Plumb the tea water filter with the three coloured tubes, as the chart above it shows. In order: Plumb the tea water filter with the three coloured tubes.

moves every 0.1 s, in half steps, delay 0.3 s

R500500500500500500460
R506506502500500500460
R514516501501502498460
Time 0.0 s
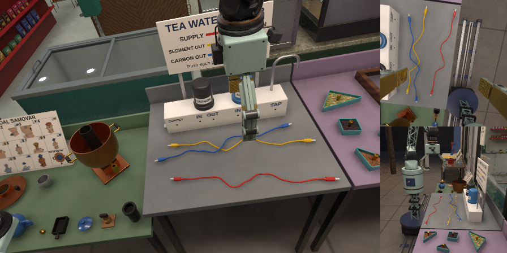C545 R518621373500600500506500400176e436472318

R524530501500504497460
R530538503500504497460
R533542506501504496460
R536540503499504494460
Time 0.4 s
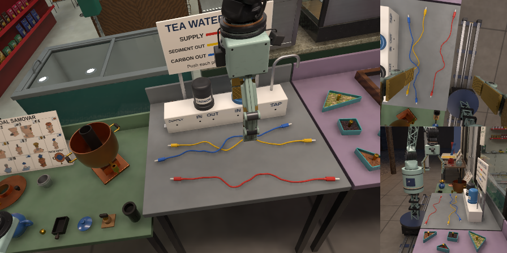C545 R521624373501600500504500400137e439474319

R528532499499504494460
R522524502501502496460
R512512501501502496460
R504504501501500496463
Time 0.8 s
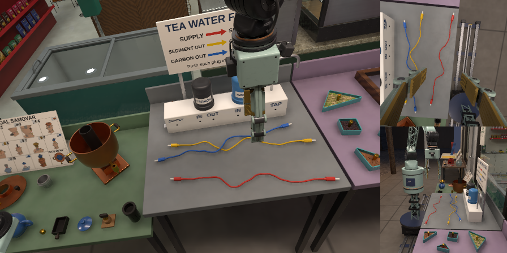C545 R528632374503600499501499400079e445479323

R500502500501500498500
hold
hold
R503506505
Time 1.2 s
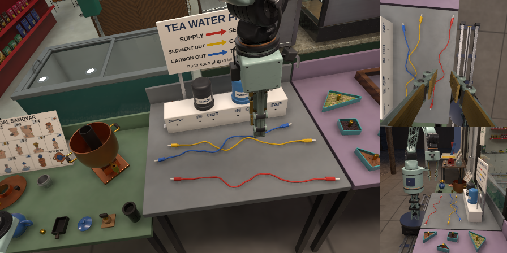C545 R529634374504600500501500400028e446480323

R514516511
R531534522498502499500
R549554535
R561568545500502497500
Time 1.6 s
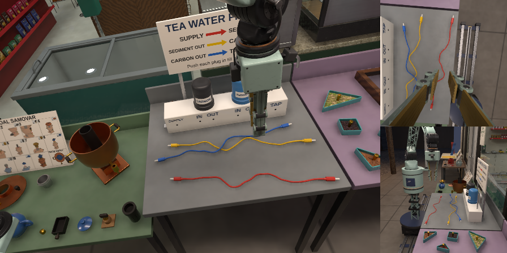C545 R531636375504600500501500400028e448481324

R567576547501502496500
R569578549
R571578553502502494500
R571580553
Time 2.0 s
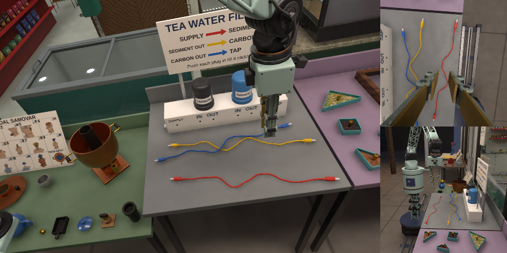C545 R543649384504600499499499400028e459495332

R571578553503502492500
R570578550503502492500
R571578553503502492500
R571580553503502492500
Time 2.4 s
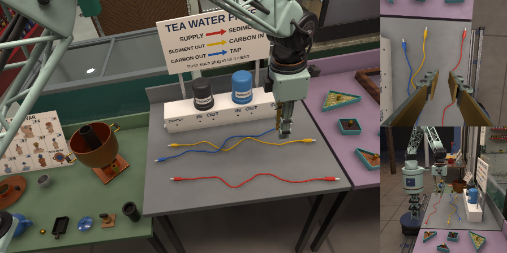C545 R557665394504600498497498400028e472515342

R571580553503502492500
R569576551505502491500
R566574549
R558564543503502492500
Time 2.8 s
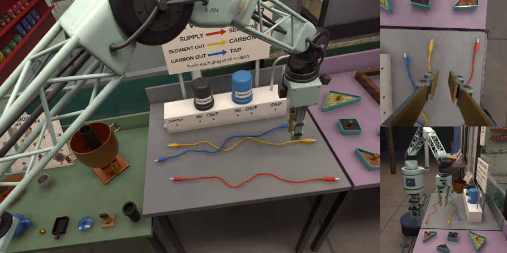C545 R572681405505600498495498400028e482538350

R549554535503502492500
R536538526503502492500
R523524516
R513512510
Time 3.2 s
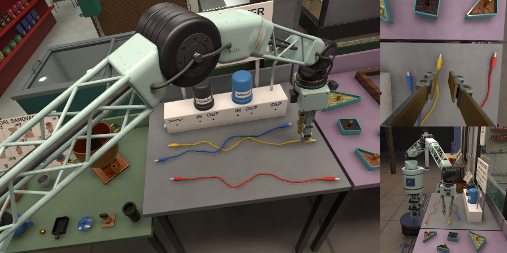C545 R584695414507600498494498400028e489562355

R505502504502500494500
R502498501
hold
hold
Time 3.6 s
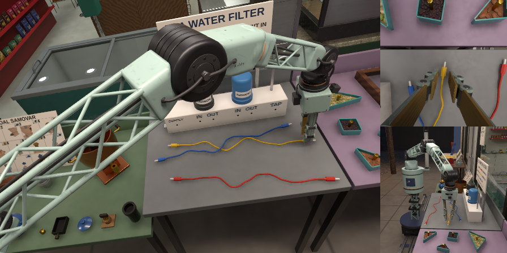C545 R587699416509600499493499400028e490567357

hold
R501506498
R504518498
R504528498
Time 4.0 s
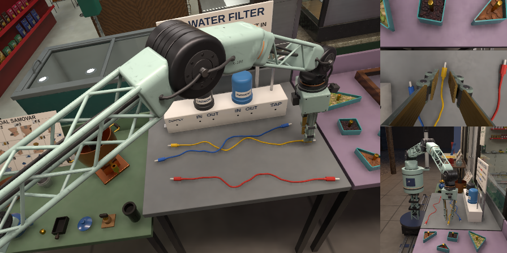C545 R587698416511599499493500400028e490565357

R503530500
R500524500
R500520500
R500510500
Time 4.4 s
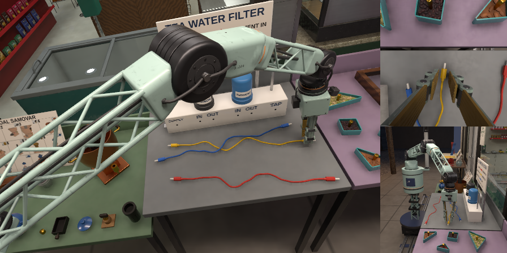C545 R588703416510599499493500400028e491569357

hold
hold
R500502500500500500490
R500502500500500500490
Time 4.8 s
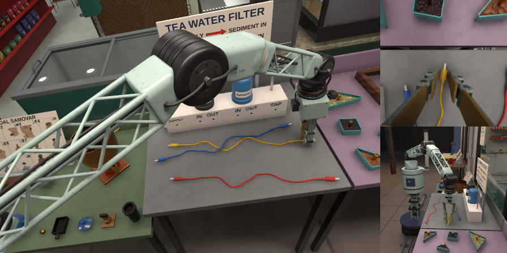C545 R588706416511599499493500400028e491570357

R500502500500500500490
R500500500500500500482
hold
hold
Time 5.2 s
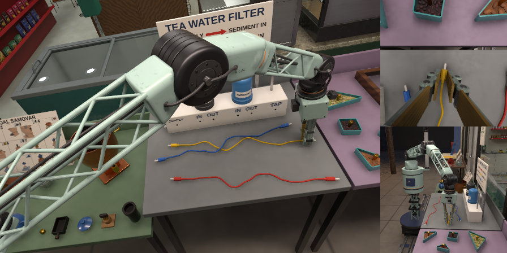C545 R588706416511599499493500400016e491570357

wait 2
R500492500500498500500
R499478502500490500500
R491462508500480500500
R480454520500470500500
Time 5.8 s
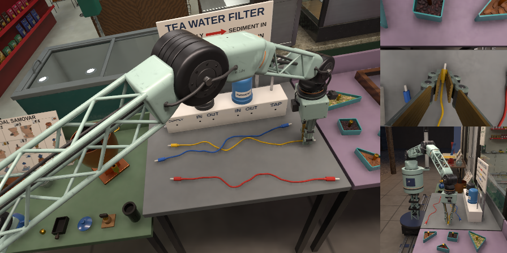C545 R588706416510599499493500400013e491570357

R472460529499464502500
R469474534499462502500
R469490537499460502500
R467494535499460502500
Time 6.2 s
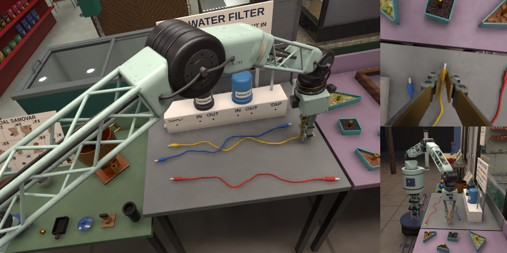C545 R585698419511599502511500401013e488562357

R467494533500462503500
R465498529502462501500
R462496523502462501500
R458496521502462501500
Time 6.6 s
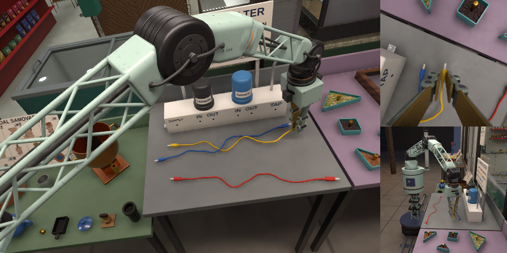C545 R578695426510599503539499408013e484559361

R456496517500462503500
R456498511500460503500
R455498508500460503500
R455496505500462503500
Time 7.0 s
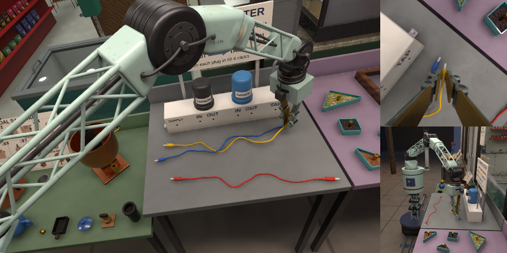C545 R570695431509599506563499423013e481553362

R455500503500462503500
R453500501499462502500
R453498501499462502500
R452500503499460502500
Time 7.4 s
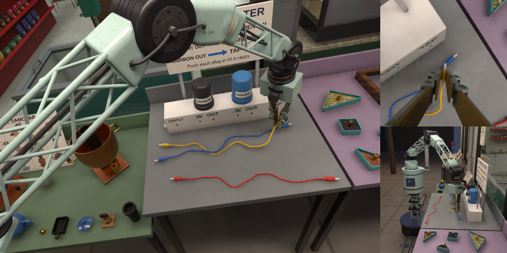C545 R562694433507599509581500442013e478548363

R455502508500460503500
R459500514500462503500
R460500519499462502500
R463502524499462502500
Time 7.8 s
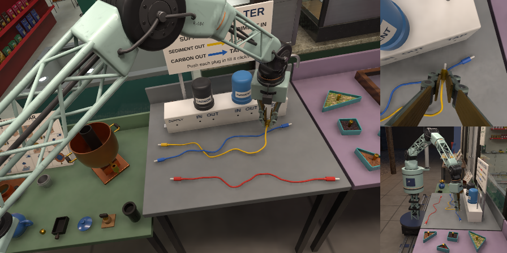C545 R552694433505599510595499468013e474541363

R470502525499468502500
R481502518500478503500
R491502511500488503500
hold
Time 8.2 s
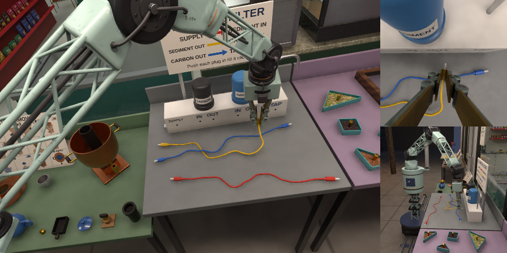C545 R542694438501599510600499499013e471540367

hold
hold
hold
R499498512501500498500
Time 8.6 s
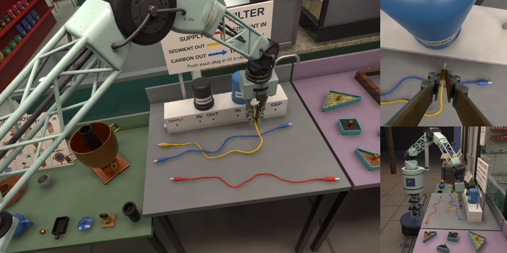C545 R541695440499599510600501507013e471541367

R499496524
R497496526
R497500523
R498500522
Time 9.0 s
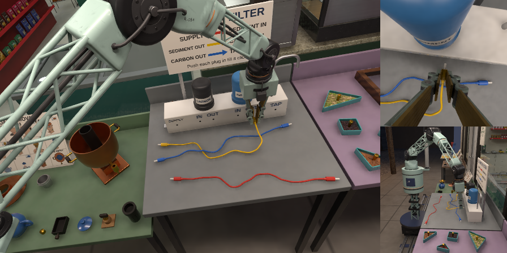C545 R541695441499599511600500507013e470541368

R499500524
R500500533
R500500536
R502502537
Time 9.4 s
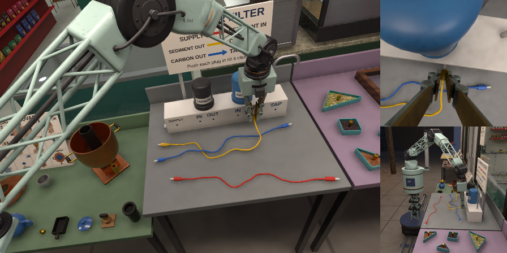C545 R540694444499600509600500507013e470544370

R501500534
R499496514
R500492497
R498494496
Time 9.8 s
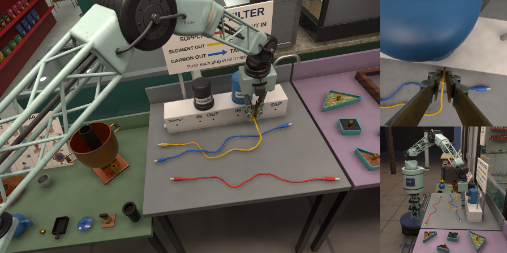C545 R540695448499599511600500507014e469545372

R498494496
hold
hold
R500496487
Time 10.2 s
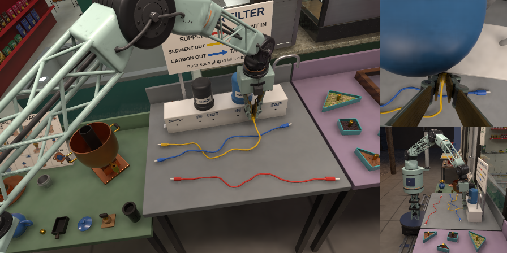C545 R540695448500599511600499507013e469545372

R500500477
R501504470
R500506462
R501510457
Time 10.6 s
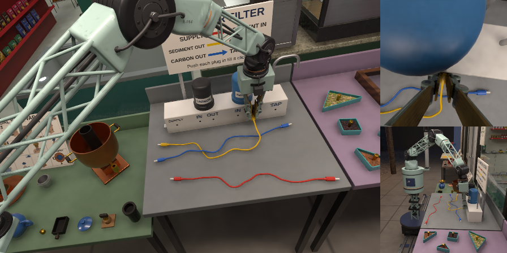C545 R540695448500599511600499507013e469545371

R499514456
R499510482
R498502499494500501500
hold
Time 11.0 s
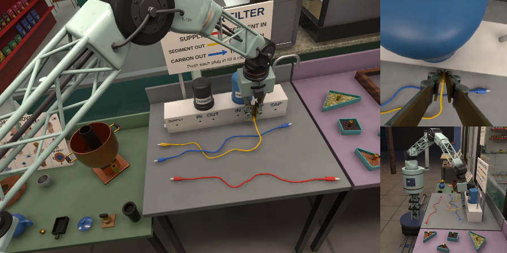C545 R541696442501599512600499507013e471542368

R500500500
hold
hold
R500508497
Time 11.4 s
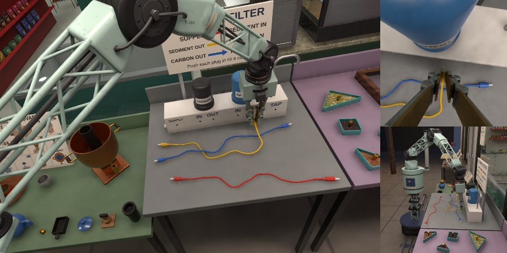C545 R541697442500600510600500507013e471543369

R500518497
R500526497502500501500
R500528497
R501526498
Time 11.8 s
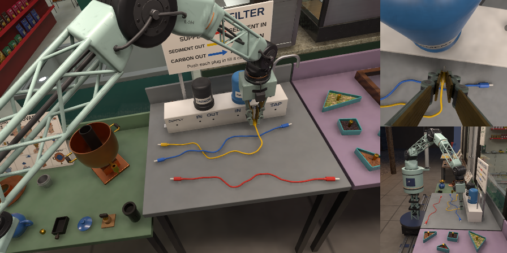C545 R540698441500600510600499507013e471544369

R500522500
R500512500
hold
hold
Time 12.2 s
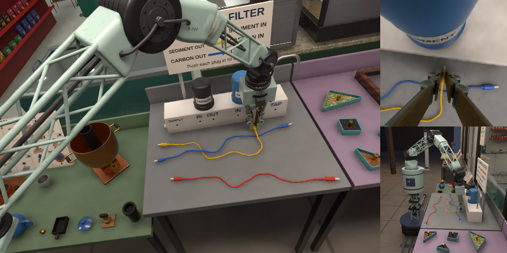C545 R540704441499599510600500507013e472548370

R500500500500500500512
hold
hold
hold
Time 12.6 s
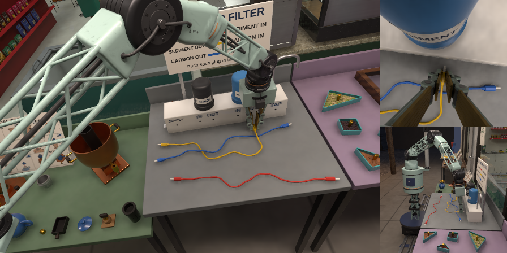C545 R540705441499599510600500507013e472548370

R500500497
R499502494
R500502490
R501502488
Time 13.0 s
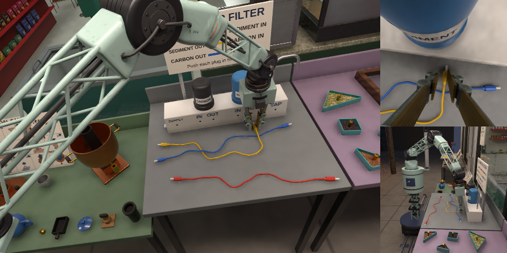C545 R540705441499599510600500507026e472548370

R502500491
R501500496
hold
hold
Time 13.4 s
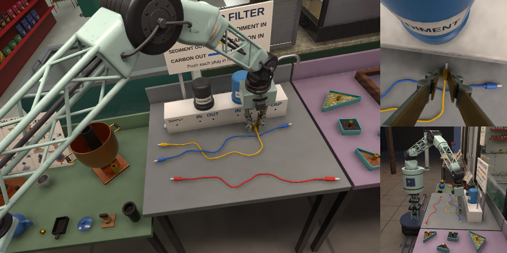C545 R541705439499599511600500507025e473547369

hold
R500500500500500500474
hold
hold
hold
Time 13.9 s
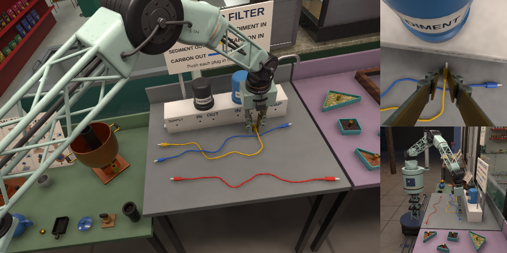C545 R541705439499599510600500507026e473547369

hold
hold
R500494500
R500482500
